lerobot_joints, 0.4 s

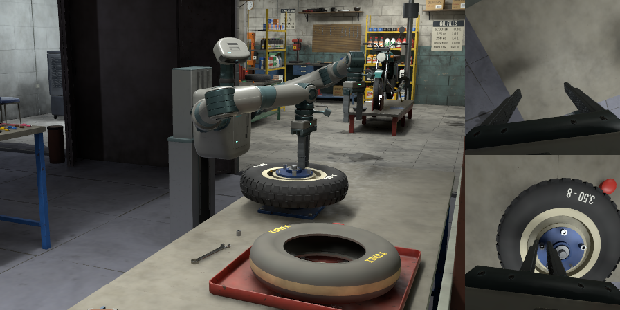R joints 115 58 -103 120 -75 91 -113, 501 -311 914, 0 0 -100, -11 -99 0, 22. L joints 113 46 -89 104 -69 103 -134, 554 259 1015, 0 -1 -100, -24 -97 1, 114. Torso joints 543. Base. Camera 1076 -2225 1354, -40 89 -20, 91 41 0
{"right_j1.pos": 115.0, "right_j2.pos": 58.3, "right_j3.pos": -102.6, "right_j4.pos": 119.8, "right_j5.pos": -74.8, "right_j6.pos": 91.1, "right_j7.pos": -113.3, "right_grip.pos": 17, "left_j1.pos": 113.4, "left_j2.pos": 46.5, "left_j3.pos": -88.6, "left_j4.pos": 104.1, "left_j5.pos": -69.3, "left_j6.pos": 103.1, "left_j7.pos": -133.8, "left_grip.pos": 89, "t1.pos": 543.1, "forward.pos": 0.0, "left.pos": 0.0, "turn_left.pos": 0.0}

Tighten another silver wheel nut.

{"right_j1.pos": 112.6, "right_j2.pos": 58.6, "right_j3.pos": -99.6, "right_j4.pos": 119.6, "right_j5.pos": -75.1, "right_j6.pos": 92.5, "right_j7.pos": -145.7, "right_grip.pos": 0, "left_j1.pos": 113.4, "left_j2.pos": 46.5, "left_j3.pos": -88.6, "left_j4.pos": 104.1, "left_j5.pos": -69.3, "left_j6.pos": 103.1, "left_j7.pos": -133.8, "left_grip.pos": 89, "t1.pos": 543.1, "forward.pos": 0.0, "left.pos": -0.1, "turn_left.pos": 0.0}
